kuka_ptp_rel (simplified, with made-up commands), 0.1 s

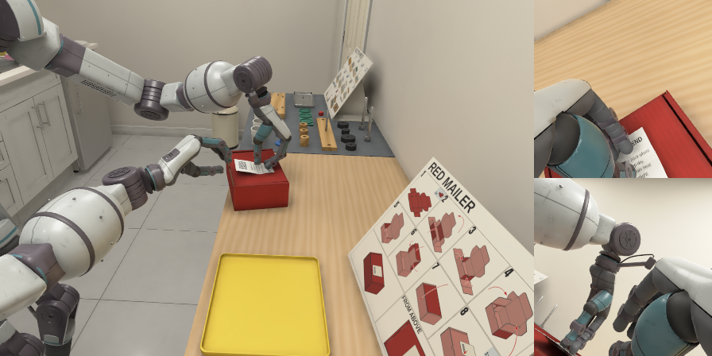R joints 61 35 -83 119 126 43 -82, 601 148 1014, 69 55 -48, 36 31 88, 14, tips 22 41 153, 30 75 155, 6 75 154. L joints 56 39 -31 99 42 -101 46, 703 280 965, -33 -11 -94, -90 -25 35, 12, tips 21 -43 153, 30 -74 155, 6 -76 155. Torso joints 525. Base. Camera 796 -752 1460, -7 88 -47, 100 9 3

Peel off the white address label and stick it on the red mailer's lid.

R: PTP_REL {A1 0.83, A2 2.30, A3 0.47, A4 0.58, A5 -0.11, A6 -2.49, A7 2.09}
R: GRIP(13.2)
L: GRIP(28.2)
